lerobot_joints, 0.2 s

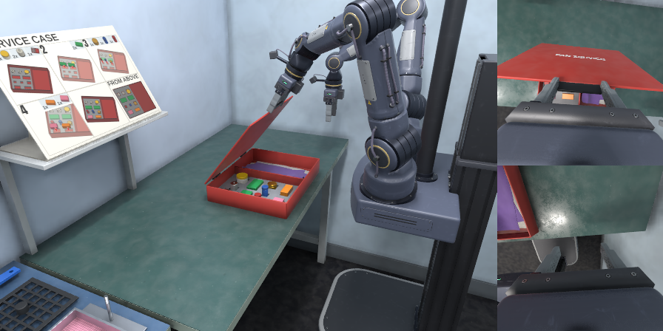R joints 36 7 28 119 -28 55 8, 347 -302 190, 0 0 -100, 0 -100 0, 78. L joints -28 17 11 105 -46 55 60, 457 50 317, 49 0 -87, 0 -100 0, 80. Torso joints 484. Base. Camera 7 1180 657, 40 -81 -42, -90 -43 -3
{"right_j1.pos": 36.1, "right_j2.pos": 6.8, "right_j3.pos": 27.9, "right_j4.pos": 119.3, "right_j5.pos": -28.4, "right_j6.pos": 55.1, "right_j7.pos": 7.9, "right_grip.pos": 71, "left_j1.pos": -28.3, "left_j2.pos": 16.5, "left_j3.pos": 11.2, "left_j4.pos": 105.2, "left_j5.pos": -45.5, "left_j6.pos": 54.9, "left_j7.pos": 59.6, "left_grip.pos": 73, "t1.pos": 484.3, "forward.pos": 0.0, "left.pos": 0.0, "turn_left.pos": 0.0}

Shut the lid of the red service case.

{"right_j1.pos": 36.2, "right_j2.pos": 6.7, "right_j3.pos": 27.8, "right_j4.pos": 119.3, "right_j5.pos": -28.3, "right_j6.pos": 55.1, "right_j7.pos": 7.8, "right_grip.pos": 71, "left_j1.pos": -29.3, "left_j2.pos": 15.5, "left_j3.pos": 11.4, "left_j4.pos": 109.5, "left_j5.pos": -45.7, "left_j6.pos": 54.1, "left_j7.pos": 62.5, "left_grip.pos": 69, "t1.pos": 484.3, "forward.pos": 0.0, "left.pos": -0.1, "turn_left.pos": 0.0}
